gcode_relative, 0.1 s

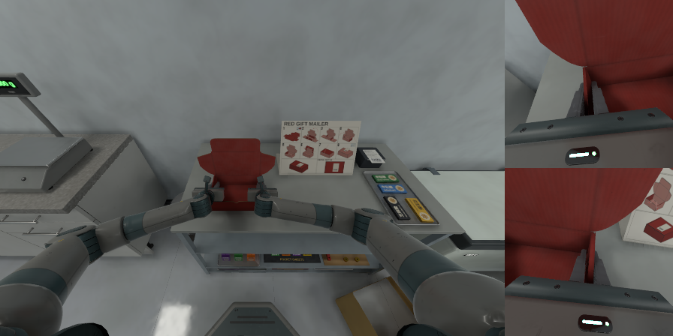R 689 -43 33, 83 0 -56, 0 -100 0, 14. L 684 192 43, 84 1 -55, 1 -100 0, 15. Base. Head 0 45. Camera 133 1 719, 71 0 -71, 0 -100 0

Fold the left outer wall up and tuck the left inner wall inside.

T1 G91 G1 X0.0 Y0.0 Z0.0 A0.0 B0.0 C0.0 S13.7
T2 G91 G1 X0.0 Y0.1 Z-4.5 A0.1 B-0.2 C0.0 S8.9
